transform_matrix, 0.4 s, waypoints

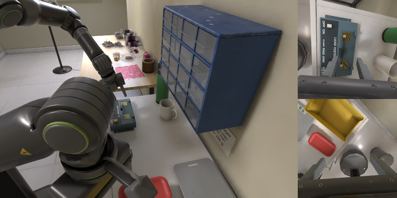R 597 69 1118, 0 0 -100, 0 -100 0, 110. L 221 546 934, 14 28 -95, 67 68 30, 46. Camera 739 -18 1454, -42 70 -58, 85 52 1
right matrix: 1.000 -0.001 -0.001 0.597 -0.001 -1.000 -0.002 0.069 -0.001 0.002 -1.000 1.118; gripper: 0.110
left matrix: -0.726 0.673 0.138 0.221 0.681 0.677 0.281 0.546 0.096 0.298 -0.950 0.934; gripper: 0.046

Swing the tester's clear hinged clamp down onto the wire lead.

right matrix: 1.000 0.000 0.000 0.597 0.000 -1.000 -0.001 0.069 0.000 0.001 -1.000 1.118
left matrix: -0.729 0.672 0.130 0.218 0.678 0.682 0.276 0.540 0.097 0.290 -0.952 0.984; gripper: 0.060
